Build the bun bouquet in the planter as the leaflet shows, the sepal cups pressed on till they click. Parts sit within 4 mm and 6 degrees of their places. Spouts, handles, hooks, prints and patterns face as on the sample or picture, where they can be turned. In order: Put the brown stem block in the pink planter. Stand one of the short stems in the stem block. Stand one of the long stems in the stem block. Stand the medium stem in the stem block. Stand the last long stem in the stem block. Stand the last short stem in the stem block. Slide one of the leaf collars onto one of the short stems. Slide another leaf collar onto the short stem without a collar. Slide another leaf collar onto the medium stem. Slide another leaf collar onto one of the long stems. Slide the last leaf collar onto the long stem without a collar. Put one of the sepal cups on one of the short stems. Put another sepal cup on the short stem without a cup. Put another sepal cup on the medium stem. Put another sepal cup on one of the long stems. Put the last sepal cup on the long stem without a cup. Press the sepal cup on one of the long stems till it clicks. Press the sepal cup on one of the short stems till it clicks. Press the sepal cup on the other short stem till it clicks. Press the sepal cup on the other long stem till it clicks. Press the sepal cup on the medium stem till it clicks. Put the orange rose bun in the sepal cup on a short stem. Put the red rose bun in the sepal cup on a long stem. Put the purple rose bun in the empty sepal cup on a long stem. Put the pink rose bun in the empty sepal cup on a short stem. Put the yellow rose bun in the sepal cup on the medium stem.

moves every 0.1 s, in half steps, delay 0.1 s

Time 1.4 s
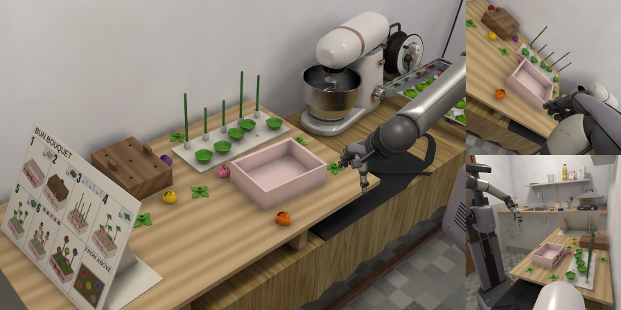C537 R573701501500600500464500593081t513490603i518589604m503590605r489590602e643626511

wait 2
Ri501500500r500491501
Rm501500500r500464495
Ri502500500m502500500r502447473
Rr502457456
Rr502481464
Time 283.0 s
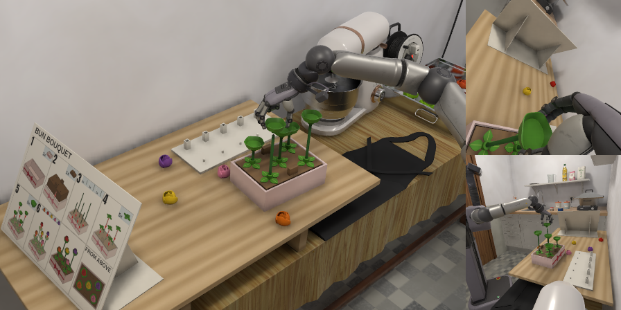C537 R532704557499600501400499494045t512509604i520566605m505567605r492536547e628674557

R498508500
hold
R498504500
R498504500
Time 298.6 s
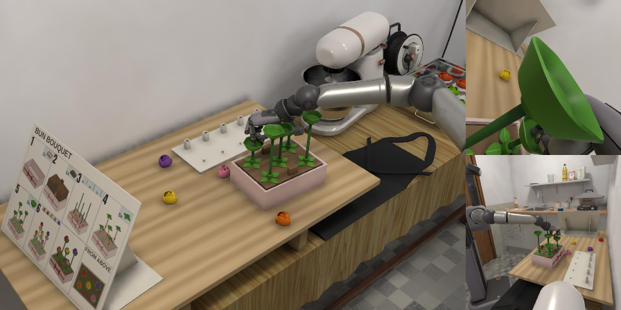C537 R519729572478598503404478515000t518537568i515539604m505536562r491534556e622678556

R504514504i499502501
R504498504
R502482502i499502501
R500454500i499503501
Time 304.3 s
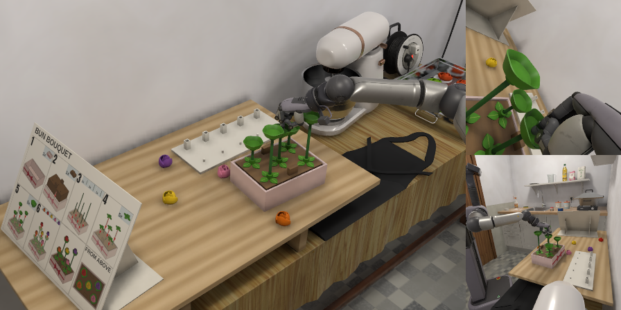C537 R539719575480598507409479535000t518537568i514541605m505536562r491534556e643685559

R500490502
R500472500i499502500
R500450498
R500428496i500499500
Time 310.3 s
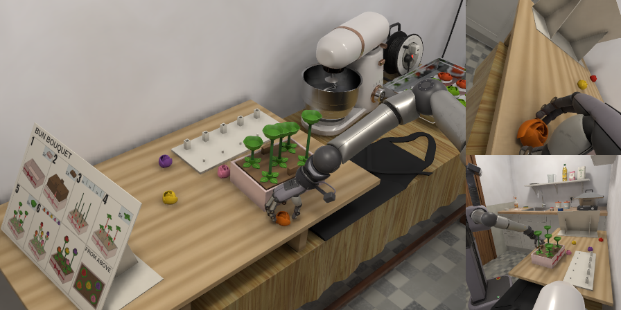C537 R540759531500600500400500494041t512511604i520564606m505566605r491534556e625681557

hold
Rt501505500i500499500r500500497
Rt500504500
Rr500500498
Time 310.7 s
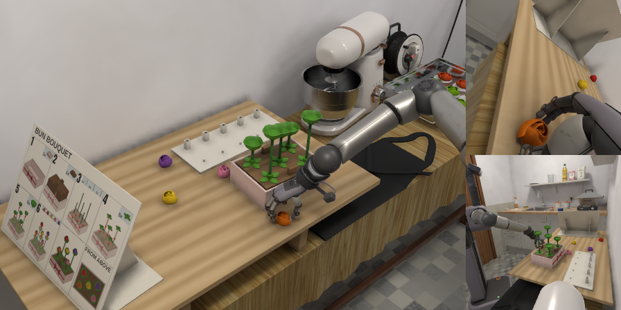C537 R540759531500600500400500494039t513514604i520565605m505565605r491534553e625681557

Ri499498500r500501498
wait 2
R502484498
R502466500t500505500i500498500m500497500
R504434502500498502500r500500499
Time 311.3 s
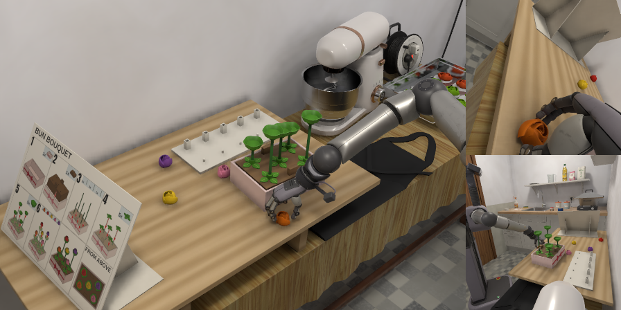C537 R540758531500600500400500494038t513514604i519564605m505564605r491535551e626681557

R508406506500496500500i500497500m500497500
R513382515500494500500t500506499m500496499
R523370523500492500500i500496499
R530366533500492500500
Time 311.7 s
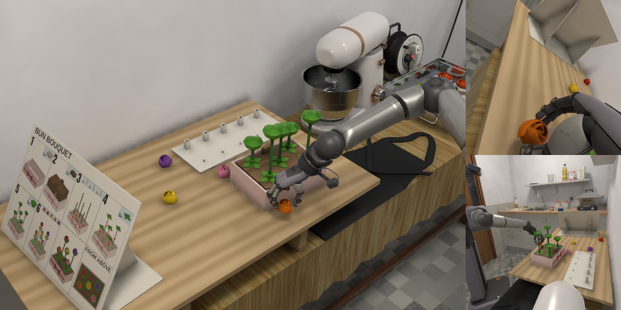C537 R541744533500600500400500493037t513515605i520564606m505564605r491535550e634680558

R536368542500492500500t500506499m500496499
R539372554500492500500i500498500
R539376562500492500500
R539382574500492500500
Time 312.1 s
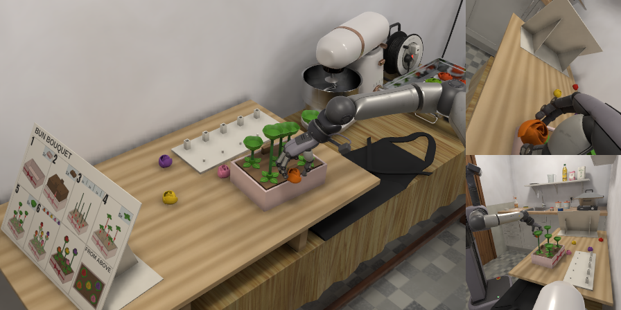C537 R546723540499600500401499488036t513515604i520563605m506563605r491535550e643684559

R536388582500492498500
R530394592500492498500
R523402601500492498500
R509414611500492500500
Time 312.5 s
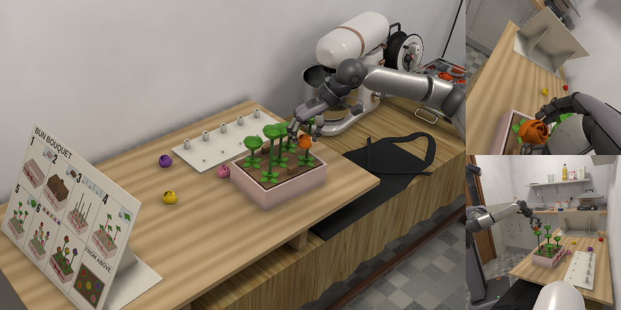C537 R552705554500600500401500484035t513515604i520563605m506563605r491535550e645684559

R494430620500492500500
R476456623502494500500
R462486624502494500500
R451524614502494500500
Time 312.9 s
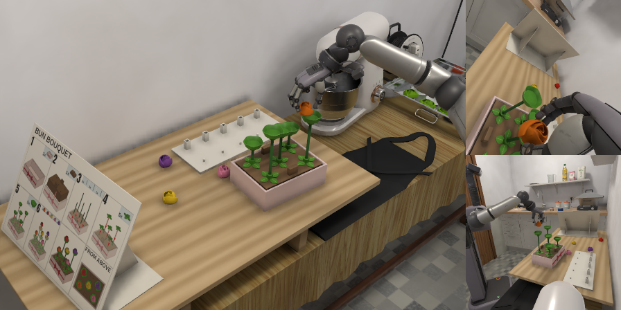C537 R551695573500600499402500480035t513515604i520563605m506563605r491535550e637676558

R447560598502494500500
R454590574502494502500
R466608550504494502500
R481598529
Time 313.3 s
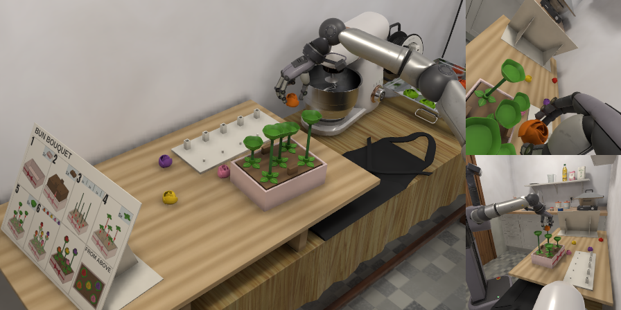C537 R543704588500600499403500476035t513516604i520563605m506563605r491535550e625672555

R491576516502496500500
R498544506
hold
hold
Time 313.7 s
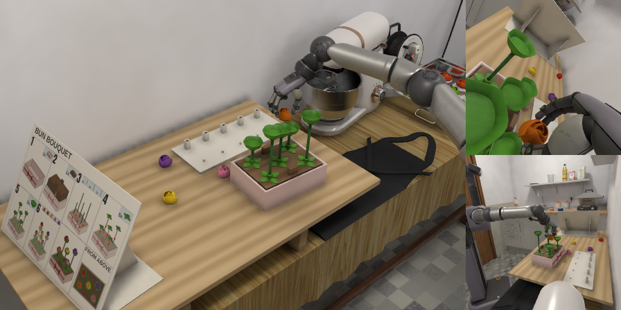C537 R541716591500600500404500474035t513516604i520563605m506563605r491535550e622675555

hold
hold
R514502501
R528506503
R532516506
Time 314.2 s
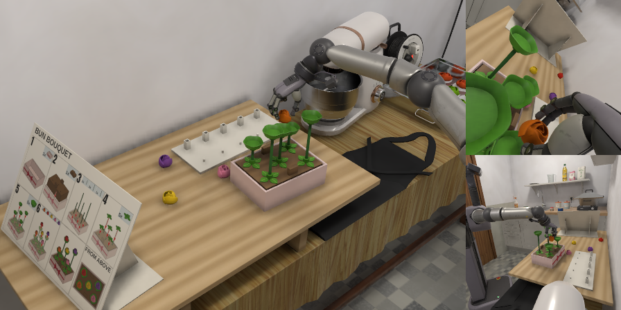C537 R542717591500600500404500473035t513516604i520563605m506563605r491535550e623675555

R528524505
R518524503
R508520500
R504514498
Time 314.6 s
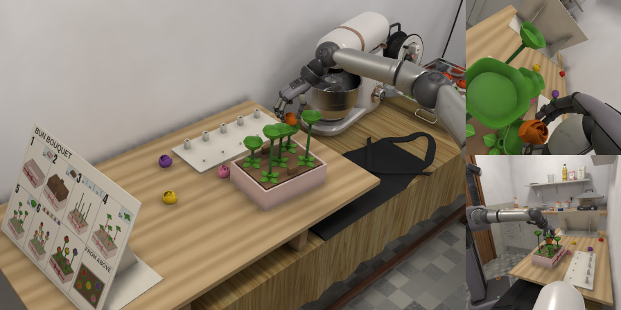C537 R546721592500600500404500474035t513516604i520563605m506563605r491535550e627677557

R502512498
R500512496
R500514498
R500514498
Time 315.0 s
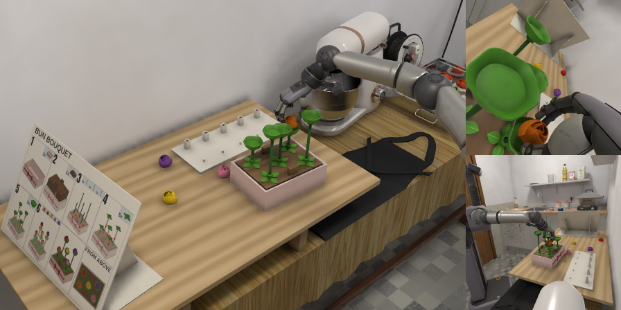C537 R546723592500600500404500473035t513516604i520563605m506563605r491535550e627677557

R500512496
R500508492
R498504490
R500500490
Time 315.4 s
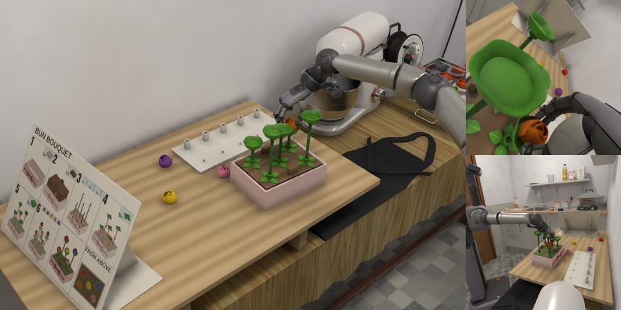C537 R546725592500600500404500473035t513516604i520563605m506563605r491535550e627678557

R500498494
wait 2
R500498496
R500498494
hold
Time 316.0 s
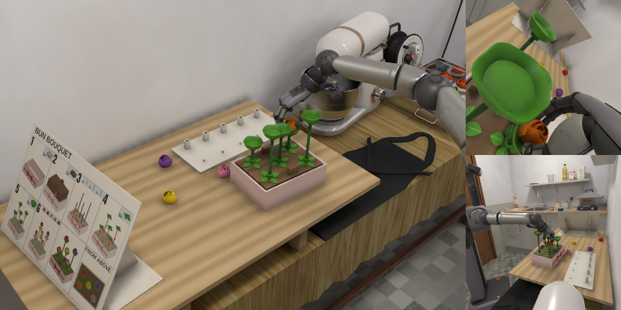C537 R546725591500600500404500473035t513516604i520563605m506563605r491535550e628678557

hold
R500498496
hold
hold
Rt500503500m500498500
